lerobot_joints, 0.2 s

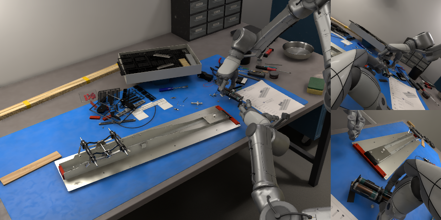R joints 15 132 -77 105 16 45 58, 337 -640 790, 0 0 -100, 82 57 0, 15, tips 16 29 122, 18 71 123, 7 49 67, -11 47 60. L joints 72 -4 -70 93 -148 23 -73, 267 -438 826, -60 -74 -30, -74 66 -15, 104, tips 9 10 133, 25 -112 135, 6 -113 135, -11 -113 132. Torso joints 489. Camera 827 716 1696, -13 -81 -57, -98 18 -2
{"right_j1.pos": 15.1, "right_j2.pos": 132.0, "right_j3.pos": -77.3, "right_j4.pos": 104.8, "right_j5.pos": 16.4, "right_j6.pos": 44.6, "right_j7.pos": 58.4, "right_grip.pos": 15, "right_thumb_x.pos": 16.1, "right_thumb_y.pos": 28.8, "right_thumb_z.pos": 121.9, "right_index_x.pos": 18.3, "right_index_y.pos": 71.3, "right_index_z.pos": 123.3, "right_middle_x.pos": 6.7, "right_middle_y.pos": 48.9, "right_middle_z.pos": 67.4, "right_ring_x.pos": -10.7, "right_ring_y.pos": 47.1, "right_ring_z.pos": 60.1, "left_j1.pos": 71.7, "left_j2.pos": -3.9, "left_j3.pos": -69.8, "left_j4.pos": 92.9, "left_j5.pos": -147.8, "left_j6.pos": 22.5, "left_j7.pos": -73.0, "left_grip.pos": 100, "left_thumb_x.pos": 8.7, "left_thumb_y.pos": 10.1, "left_thumb_z.pos": 133.0, "left_index_x.pos": 24.9, "left_index_y.pos": -112.4, "left_index_z.pos": 134.9, "left_middle_x.pos": 6.5, "left_middle_y.pos": -112.6, "left_middle_z.pos": 135.3, "left_ring_x.pos": -11.4, "left_ring_y.pos": -112.7, "left_ring_z.pos": 131.7, "t1.pos": 489.0}

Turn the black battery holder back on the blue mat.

{"right_j1.pos": 12.9, "right_j2.pos": 129.1, "right_j3.pos": -74.4, "right_j4.pos": 97.1, "right_j5.pos": 11.0, "right_j6.pos": 53.8, "right_j7.pos": 56.2, "right_grip.pos": 0, "right_thumb_x.pos": 17.0, "right_thumb_y.pos": 41.0, "right_thumb_z.pos": 118.6, "right_index_x.pos": 19.9, "right_index_y.pos": 59.9, "right_index_z.pos": 118.8, "right_middle_x.pos": 6.8, "right_middle_y.pos": 48.5, "right_middle_z.pos": 67.6, "right_ring_x.pos": -10.7, "right_ring_y.pos": 47.1, "right_ring_z.pos": 60.1, "left_j1.pos": 71.7, "left_j2.pos": -3.9, "left_j3.pos": -69.8, "left_j4.pos": 92.9, "left_j5.pos": -147.8, "left_j6.pos": 22.4, "left_j7.pos": -73.0, "left_grip.pos": 100, "left_thumb_x.pos": 8.8, "left_thumb_y.pos": 9.9, "left_thumb_z.pos": 133.1, "left_index_x.pos": 24.9, "left_index_y.pos": -112.5, "left_index_z.pos": 134.8, "left_middle_x.pos": 6.5, "left_middle_y.pos": -112.5, "left_middle_z.pos": 135.3, "left_ring_x.pos": -11.9, "left_ring_y.pos": -112.8, "left_ring_z.pos": 131.6, "t1.pos": 489.0}
